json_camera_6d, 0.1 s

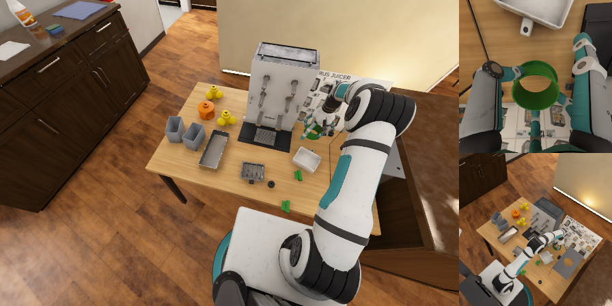R 466 -129 939, 0 52 85, -30 -81 50, 73, tips 0 -44 146, 94 -31 144, 26 36 146, -26 37 146, -92 -30 144. Base. Head 16 58. Camera 816, 0 -53 -85
{"arm": {"position": [0.466, -0.129, 0.939], "rotation": [-0.955, 0.255, -0.153, -0.297, -0.812, 0.502], "gripper": 0.073, "thumb": [0.000, -0.044, 0.146], "index": [0.094, -0.031, 0.144], "middle": [0.026, 0.036, 0.146], "ring": [-0.026, 0.037, 0.146], "little": [-0.092, -0.030, 0.144]}, "base": [0.000, 0.000, 0.000], "head": [0.280, 1.013]}

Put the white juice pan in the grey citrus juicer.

{"arm": {"position": [0.465, -0.131, 0.939], "rotation": [-0.955, 0.255, -0.153, -0.297, -0.812, 0.502], "gripper": 0.058, "thumb": [0.000, -0.018, 0.137], "index": [0.093, -0.031, 0.144], "middle": [0.012, 0.016, 0.139], "ring": [-0.012, 0.017, 0.138], "little": [-0.092, -0.030, 0.144]}, "base": [0.000, 0.000, 0.000], "head": [0.280, 1.013]}
